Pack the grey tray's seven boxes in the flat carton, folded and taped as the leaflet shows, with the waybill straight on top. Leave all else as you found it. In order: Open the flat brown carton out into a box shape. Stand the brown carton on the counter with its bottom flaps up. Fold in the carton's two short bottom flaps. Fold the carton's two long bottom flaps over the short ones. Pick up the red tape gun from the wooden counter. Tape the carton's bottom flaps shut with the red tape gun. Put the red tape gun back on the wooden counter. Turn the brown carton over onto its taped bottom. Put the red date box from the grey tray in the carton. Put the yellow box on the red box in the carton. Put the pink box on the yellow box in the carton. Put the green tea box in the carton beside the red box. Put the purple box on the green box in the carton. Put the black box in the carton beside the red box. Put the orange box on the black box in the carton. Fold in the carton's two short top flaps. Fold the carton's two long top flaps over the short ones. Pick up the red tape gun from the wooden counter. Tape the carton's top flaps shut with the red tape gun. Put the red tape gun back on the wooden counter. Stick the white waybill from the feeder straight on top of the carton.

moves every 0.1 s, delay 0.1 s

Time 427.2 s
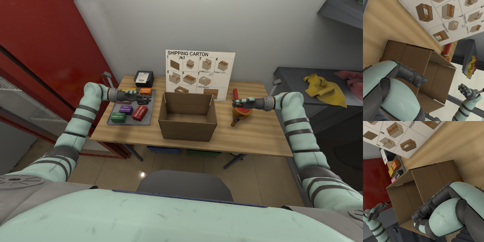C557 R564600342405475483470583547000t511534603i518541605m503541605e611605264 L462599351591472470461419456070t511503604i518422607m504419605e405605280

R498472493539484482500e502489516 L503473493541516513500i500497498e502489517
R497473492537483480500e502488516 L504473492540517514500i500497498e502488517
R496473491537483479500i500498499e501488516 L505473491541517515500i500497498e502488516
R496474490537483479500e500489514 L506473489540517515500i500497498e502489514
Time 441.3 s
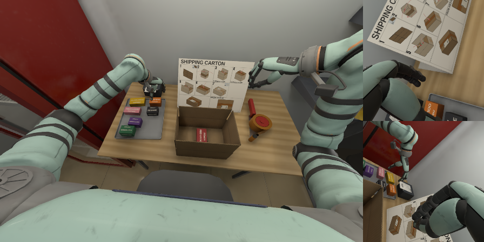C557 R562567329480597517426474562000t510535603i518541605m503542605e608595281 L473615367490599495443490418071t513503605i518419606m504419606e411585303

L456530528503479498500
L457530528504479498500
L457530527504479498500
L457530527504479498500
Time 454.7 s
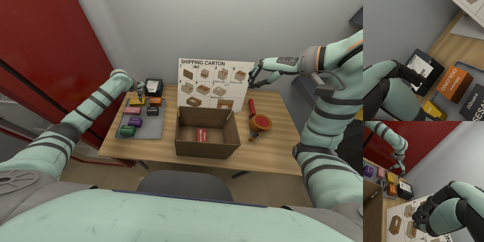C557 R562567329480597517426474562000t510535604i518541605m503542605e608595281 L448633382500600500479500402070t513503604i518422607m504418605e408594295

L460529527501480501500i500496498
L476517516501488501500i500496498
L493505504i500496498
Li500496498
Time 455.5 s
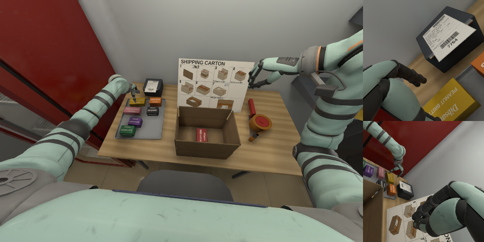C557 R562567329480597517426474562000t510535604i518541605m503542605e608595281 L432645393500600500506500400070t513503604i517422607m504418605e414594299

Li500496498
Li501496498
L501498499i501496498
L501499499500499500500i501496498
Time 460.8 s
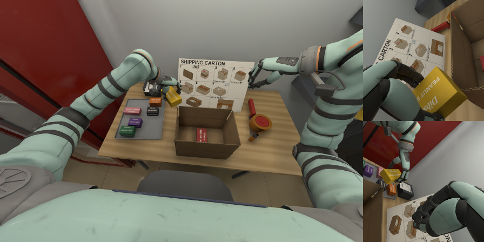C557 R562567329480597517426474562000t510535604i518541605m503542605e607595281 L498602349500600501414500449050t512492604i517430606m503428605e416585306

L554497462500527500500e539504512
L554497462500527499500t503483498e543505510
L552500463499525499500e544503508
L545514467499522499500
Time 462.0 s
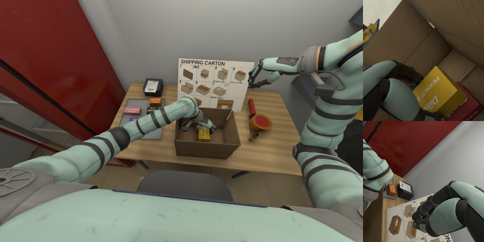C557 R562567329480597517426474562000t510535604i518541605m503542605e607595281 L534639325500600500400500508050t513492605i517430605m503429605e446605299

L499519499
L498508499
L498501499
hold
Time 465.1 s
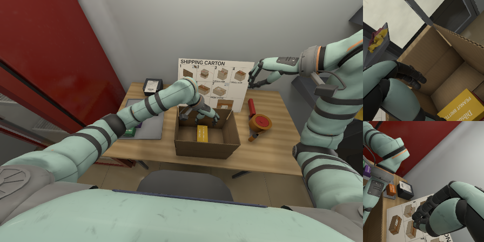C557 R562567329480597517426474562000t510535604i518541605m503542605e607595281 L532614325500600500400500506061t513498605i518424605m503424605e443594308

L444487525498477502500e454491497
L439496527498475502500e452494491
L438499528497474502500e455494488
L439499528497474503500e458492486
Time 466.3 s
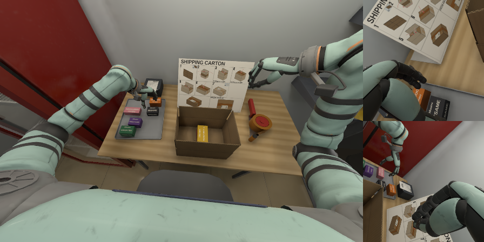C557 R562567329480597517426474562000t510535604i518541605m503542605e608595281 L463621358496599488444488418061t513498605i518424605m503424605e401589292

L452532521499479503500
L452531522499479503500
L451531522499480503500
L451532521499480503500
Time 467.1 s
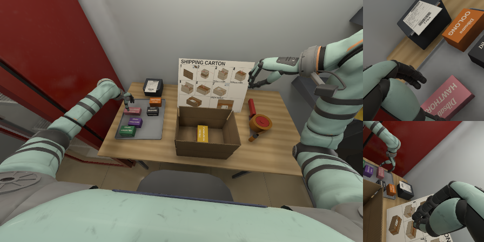C557 R562567329480597517426474562000t510535604i518541605m503542605e608595281 L427645374500598482493482402061t513498605i518424605m503424605e401593289

L500498499500500500500
hold
hold
L500516499
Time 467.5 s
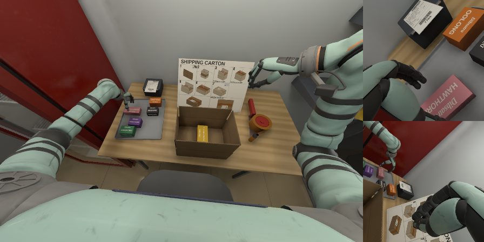C557 R562567329480597517426474562000t510535604i518541605m503542605e608595281 L426646374499599483494483402061t513498605i518424605m503424605e401593289

L500532499
L501528499
L501517499
L500508499
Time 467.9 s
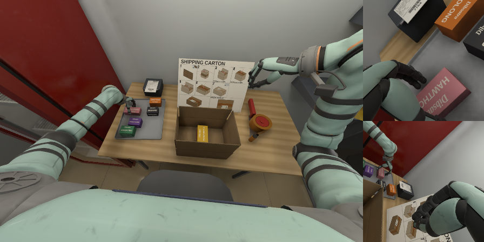C557 R562567329480597517426474562000t510535604i518541605m503542605e608595281 L426655374499598482494482402061t513498605i518424605m503424605e405596289

hold
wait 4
L501498499
hold
L501498499
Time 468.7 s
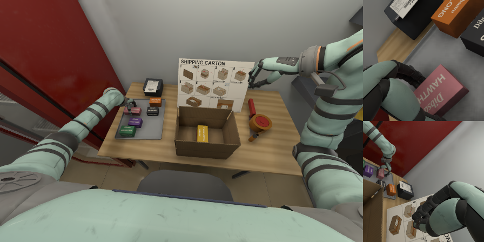C557 R562567329480597517426474562000t510535604i518541605m503542605e608595281 L426658374499599483494483402061t513498605i518424605m503424605e405597289

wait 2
Lt500498500i500504500m501503500
Lt500495500i500506500m501505500
Lm500505500
Lt500495500i500506500m500505500
Lt500496500i500505500m500505500
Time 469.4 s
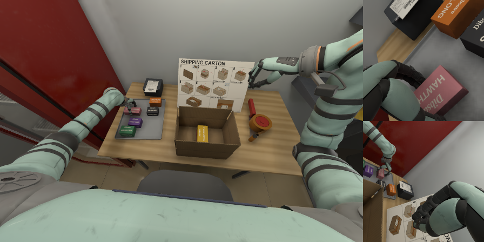C557 R562567329480597517426474562000t510535604i518541605m503542605e608595281 L427658374499599483494483402055t513495605i518428605m504427605e405597289

Lt500496500i500505500m500505500
Lt500501500i500505500m500505500
Li500505500m500505500
Li500502500m500505500
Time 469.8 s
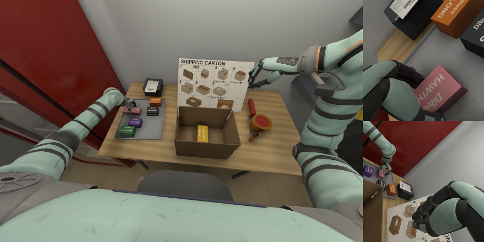C557 R562567329480597517426474562000t510535604i518541605m503542605e608595281 L427658374499599483494483402045t513491605i518434605m504433605e405597289

Li500499500m500505500
Lm500505500
Lt500495500i500503500m500501500
Lt500488499i500508499m500501499
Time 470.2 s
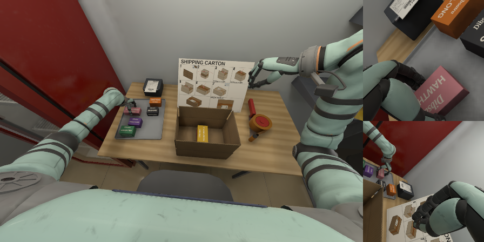C557 R562567329480597517426474562000t510535604i518541605m503542605e608595281 L427658374499599483494483402045t513494605i518435605m504438605e405597289

Lt500482498i499511498m500503498
Lt500483498i499510498m500505498
Lt501482498i499512498m500508499
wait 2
Li500511498
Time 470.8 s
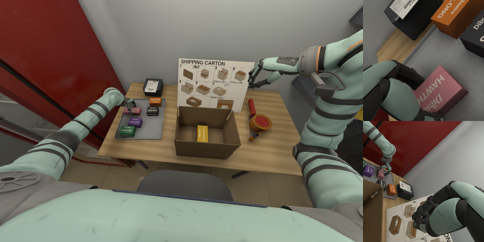C557 R562567329480597517426474562000t510535604i518541605m503542605e608595281 L427658374499599483494483402040t513491604i517438605m503438605e405597289

hold
L500495498
L501476498
L505455497500502500500
L518449491500507500500
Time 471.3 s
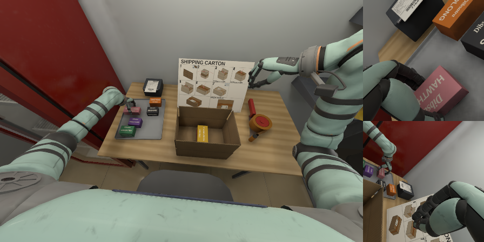C557 R562567329480597517426474562000t510535604i518541605m503542605e608595281 L427654374499599483494483402040t513491604i518438605m503438606e404596289

L532451485500513500500
L542456480499518500500
L549460477499521500500
L551462476499522500500
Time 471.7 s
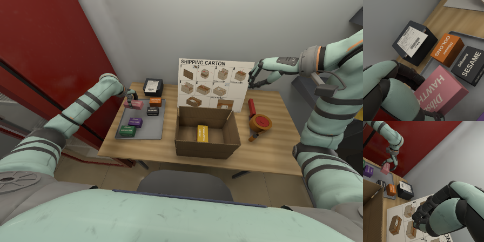C557 R562567329480597517426474562000t510535604i518541605m503542605e608595281 L439634369496599484476483404040t513491604i518438605m503438606e399591289

L551462476499522500500e509493515
L552462476499522500500
L552462476499522499500
L552463475499522499500
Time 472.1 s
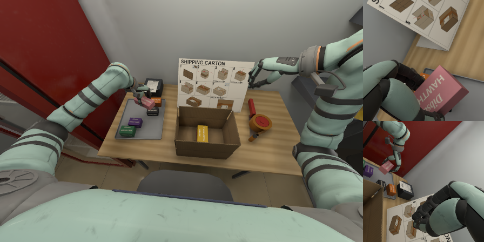C557 R562567329480597517426474562000t510535604i518541605m503542605e608595281 L461618359490599486447483417040t513491604i518438605m503438606e402587295

L553464475499522500500
L555471474499523500500
L558479472500525499500e536496523
L559488471500525499500e542502520
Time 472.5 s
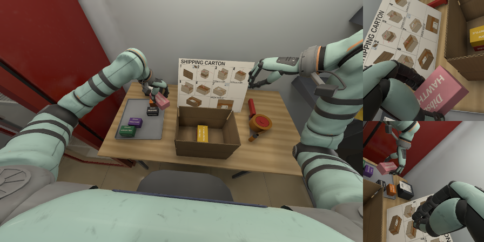C557 R562567329480597517426474562000t510535604i518541605m503542605e608595281 L484604348485598490422482439040t513491604i518438605m503438606e411580306

L560494471499525500500e546502518
L560497471499526500500e549502515
L559498471500526499500e551502511
L558502471500525499500e553504506
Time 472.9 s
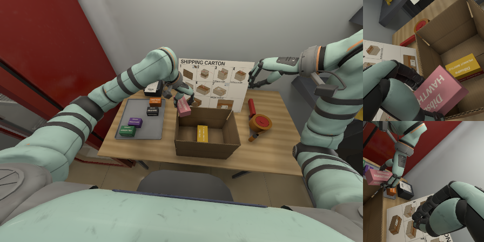C557 R562567329480597517426474562000t510535604i518541605m503542605e607595281 L510602336482598495405482474040t513491604i518438605m503438606e431581314

L554510473500523499500e550508499
L536529482500516499500e534520489
L517548490500508499500
L504557496
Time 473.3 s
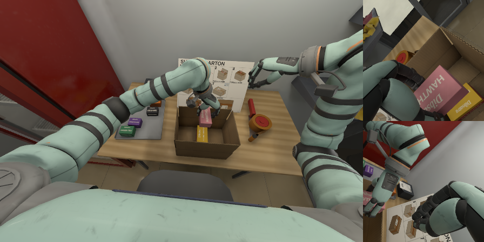C557 R561568329480597517426474562000t510535604i518541605m503542605e607595281 L532609326482598501402482506040t513491604i518438605m503438606e450585314

L498559498e496526483
L498552499501500499500e496519487
L498542500
L499530499
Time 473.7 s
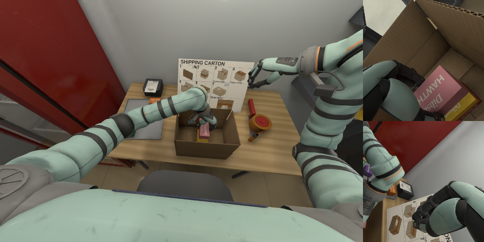C557 R562567329480597517426474562000t510535604i518541605m503542605e607595281 L534633326482598501402482508040t513491604i518438605m503438606e451597307

L499519499
L498509499
hold
L498502500
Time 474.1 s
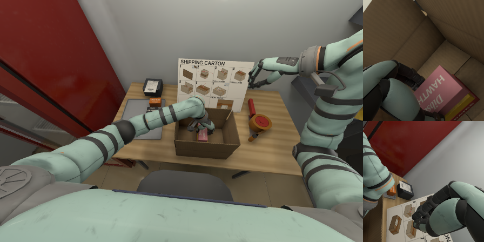C557 R562567329480597517426474562000t510535604i518541605m503542605e607595281 L534642326483599502402483508040t513492605i518439605m503439605e451600304

hold
Lt500486499i500507499m500504499
Lt500495500i500502500m500502500
Lt500501500i500499500m500499500
Lt500501500i500498500m500498500
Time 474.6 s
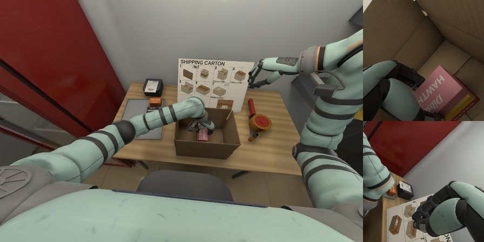C557 R562567329480597517426474562000t510535604i518541605m503542605e607595282 L534642326483599502402483508042t513493605i518438605m503438605e451601304

Lt500501500i500498500m500498500
L498500499t500502500i500497500m500498500
Lt500505500i500492500m500493500
Lt500509500i500482500m500486500
Lt500513499i500477499m500480500
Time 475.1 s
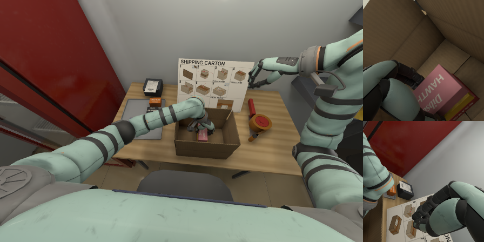C557 R562567329480597517426474562000t510535604i518541605m503542605e607595281 L534643326483599502402483508047t513496605i518436605m503435605e451601303

Lt500513498i500472496m500474498
Li500482496m501475497
Lt500504499i500494499m501479496
Li500501501m500497500
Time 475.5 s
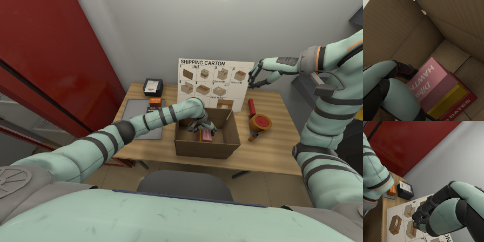C557 R562567329480597517426474562000t510535604i518541605m503542605e607595281 L534643326483599502402483508080t513509603i518409603m503409604e451601303

Li500504502m500506502
Lm500509503
hold
hold
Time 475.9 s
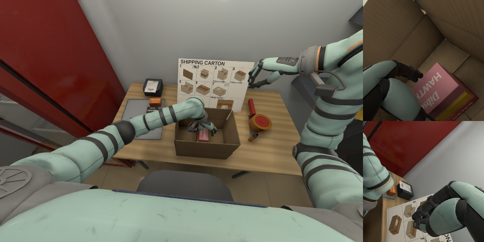C557 R562567329480597517426474562000t510535604i518541605m503542605e607595281 L534643326483598502402483508080t513511603i518410604m504407605e451601303

hold
Lm500501500
hold
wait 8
L499495499
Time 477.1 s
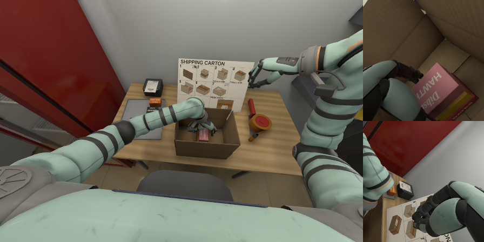C557 R562567329480597517426474562000t510535604i518541605m503542605e607595281 L534643326483598502402483508080t513510603i518411604m504410605e451601303

L499476499
L499456499
L499442499
L497437499
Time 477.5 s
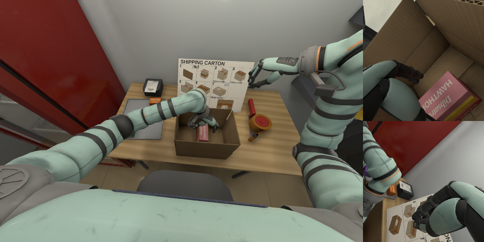C557 R562567329480597517426474562000t510535604i518541605m503542605e607595281 L534634326483598502402483508080t513510603i518411604m504410605e450597307

L485441501499500501500e491469520
L471449502497500501500
L454469504496500501500
L440489506496499501500
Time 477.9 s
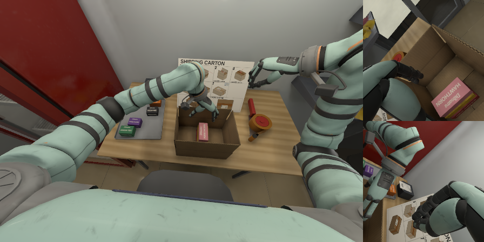C557 R561567329480597517426474562000t510535604i518541605m503542605e607595281 L525607326482598500402482508080t513511603i518411604m504410605e445583315

L434498507495499501500e447499489
L433500507495500502500e449499484
L434502506495500502500e451496482
L436506506495500502500e454496479
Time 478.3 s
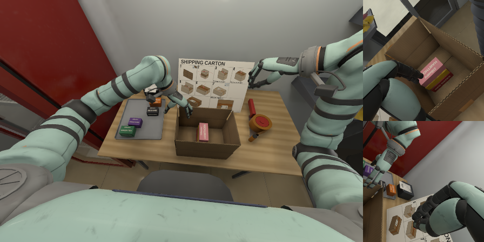C557 R562567329480597517426474562000t510535604i518541605m503542605e608595281 L498607329481598494402482508080t513511603i518411604m504410605e423582311

L440514506495500502500e461501476
L444522506496499502500e468505474
L446529506496499502500e473508473
L448533505496500502500e479509475
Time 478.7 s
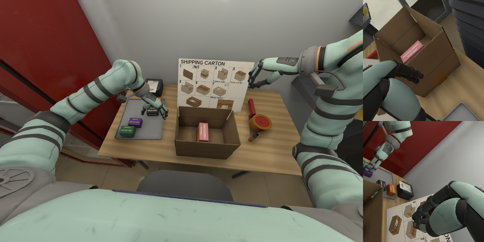C557 R562567329480597517426474562000t510535604i518541605m503542605e607595281 L472615332480597488402481509080t513511603i518411604m504410605e404583300

L449534504496500502500e483509477
L450533505497500502500e486508479
L450533505497500502500e490507482
L450533505497499502500e493507485
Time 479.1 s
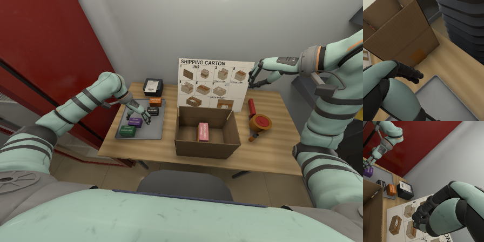C557 R562567329480597517426474562000t510535604i518541605m503542605e608595281 L450630335478596482403480510080t513511603i518411604m504410605e396586289

L450533505497499502500e496507488
L453531504498500502500
L471519502499500501500
hold
